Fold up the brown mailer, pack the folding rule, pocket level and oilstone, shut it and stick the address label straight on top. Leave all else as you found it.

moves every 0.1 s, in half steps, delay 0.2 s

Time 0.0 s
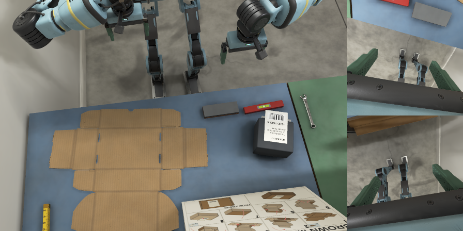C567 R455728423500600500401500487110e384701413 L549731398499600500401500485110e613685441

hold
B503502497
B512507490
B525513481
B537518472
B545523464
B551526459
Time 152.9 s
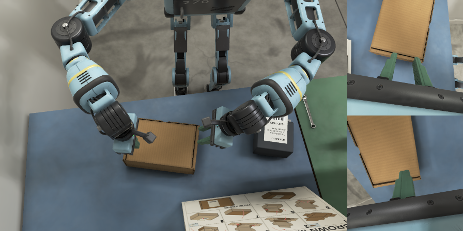C567 R462739326514599498486500401000e420691395 L514741334446584507513500599034e596700387

L489500499
R497500499 L497500499
hold
hold
hold
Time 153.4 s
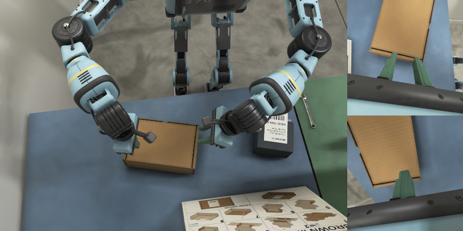C567 R462739326514599498486500401000e420692396 L513741334446584506512500599034e594700389

L525502513490500501500
R500500500 L553506524479502505500
L565506531475502506500
L571506535473504507500
L582508542469504508500e628514547
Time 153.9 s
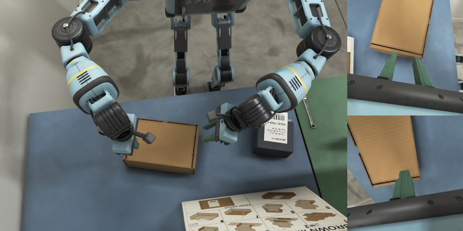C567 R462739326514599498486500401000e420692396 L519742336444583500512508599034e605702390

L593508549463504510500e636512564
L598506553461504509500
L601508554461504509500
L600504553459506510500
L600506553459506510500
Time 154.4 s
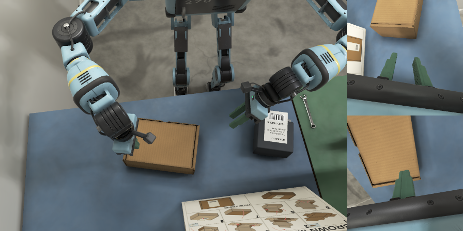C567 R462739326514599498486500401000e420692396 L539743347439576478513537592034e640706405

L602504552459504510500
L595504550463504508500
L582504544469502508500
L574504536471502508500
L553502526479502505500
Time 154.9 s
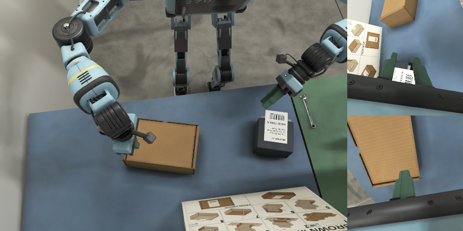C567 R462739326514599498486500401000e420692396 L570744363431555452511573568034e667709438

L525500513
L504500501498500501500
hold
hold
L503510495492500501500
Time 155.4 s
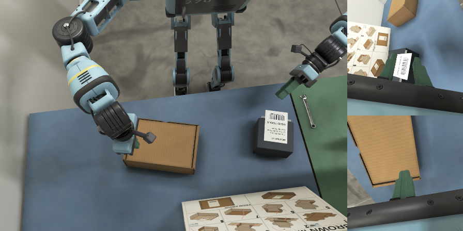C567 R462739326514599498486500401000e420692396 L582745369429544446509583555034e672705454

L503520490482500504500
L503524490480502505500
L503522490480502505500
L502520489480500503500e494538506
L500518487482500502500
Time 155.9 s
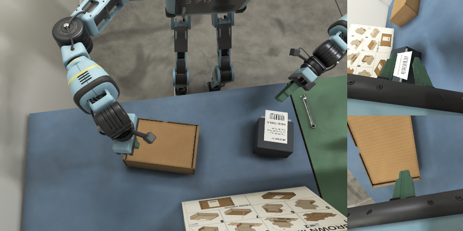C567 R462739326514599498486500401000e420692396 L582748367428538442508587548034e672707454

L502516487484500501500
L500514487484500501500e486560515
L502516487484500503500e483560518
L501514478484500503500e475568515
L499512466484498503500e466574505
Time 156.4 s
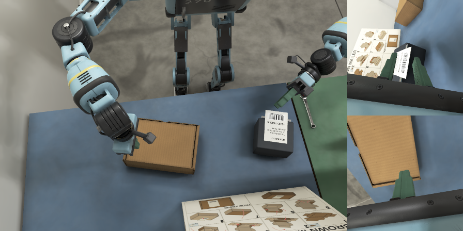C567 R462739326514599498486500401000e420692396 L582753364427525437505595531034e669721457

L497510467488498502466e470560498
L497504484494500500500
hold
L500498500
hold
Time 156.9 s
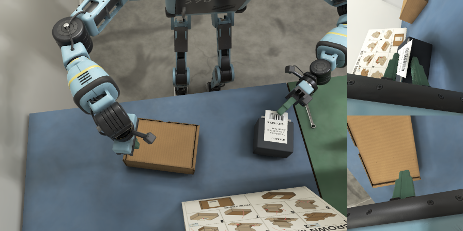C567 R462739326514599498486500401000e420692396 L582756357427516434503598521019e663736458

hold
hold
hold
L497476505506500498500
L495448510512500498500e537416477
L493436517514500497500e537404477
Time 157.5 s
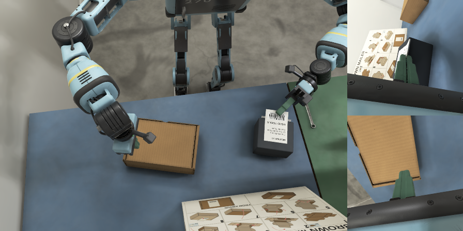C567 R462739326514599498486500401000e420692396 L582756357427516434503598520000e663736459

L492454513510500499500e524420477
L487470506508500499500e512448479
L484478501506500500500e502472482
L480480503506502500500e498494488
L482480502506500500500e495506491
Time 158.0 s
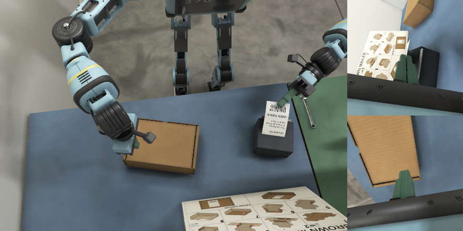C567 R462739326514599498486500401000e420692396 L580743360427523435505596528000e670716453

L482482502508500499500e495512491
L461480498508500497500e483532476
L423478492508500497500
L397476484508498499500
L386478482508498499500
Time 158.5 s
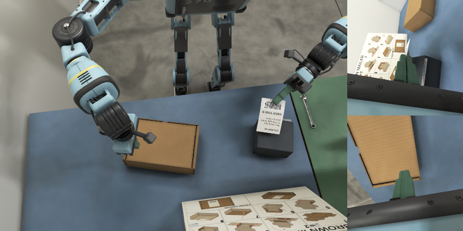C567 R462739326514599498486500401000e420692396 L573738360427528437506594535000e668719449

L382482481506498500500
L381486479504498499500
L381492479
L380500482498500501500
L379506480492500503500
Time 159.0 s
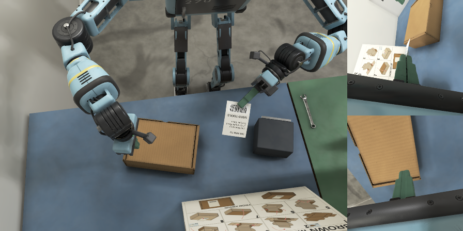C567 R462739326514599498486500401000e420692396 L542733355428532438506591541000e645738425

L381512479488498502500
L381518479486498503500
L381520479486500503500
L381520479486500503500
L381518479486498503500
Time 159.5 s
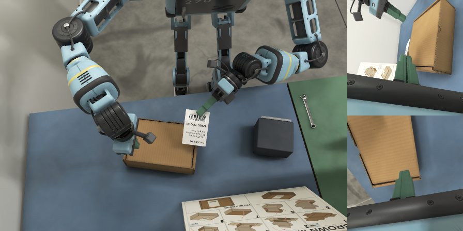C567 R462739326514599498486500401000e420692396 L509735348429527435505594534000e614749412

L408516485488498502500
L458508493
hold
hold
hold
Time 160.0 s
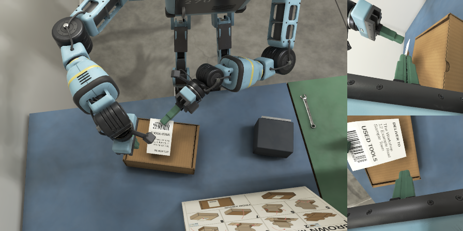C567 R462739326514599498486500401000e420692396 L483738344429519433503597524000e589753411

L500502500
L500502500
hold
L500502500
hold
hold
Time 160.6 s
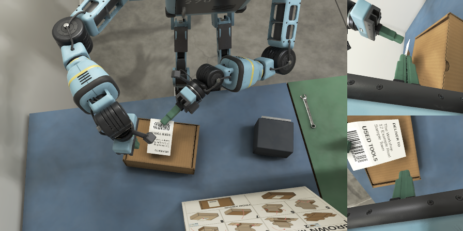C567 R462739326514599498486500401000e420692396 L483739344429519433503597524000e589753412

L500500500
R506500498 L500504500
R532504495 L501524502
R558510491500502500500 L501544504
R570520489 L503546503508500499500
